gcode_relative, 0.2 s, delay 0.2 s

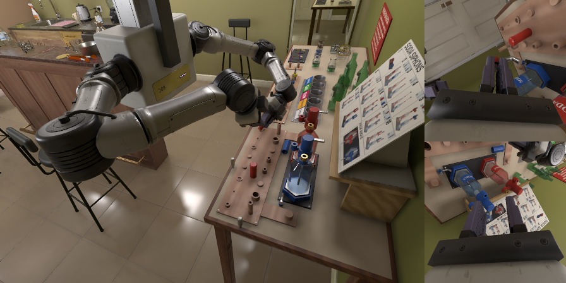R 482 -78 367, 6 63 -78, -37 74 57, 35. L 415 134 179, -17 -87 -45, 54 30 -78, 7. Base. Camera 712 -587 751, -48 60 -65, 83 55 -10

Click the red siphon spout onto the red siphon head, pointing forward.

T1 G91 G1 X-15.5 Y31.4 Z-20.3 A6.7 B-3.7 C1.9 S35.1
T2 G91 G1 X0.1 Y11.7 Z18.5 A-8.1 B11.6 C2.4 S0.3
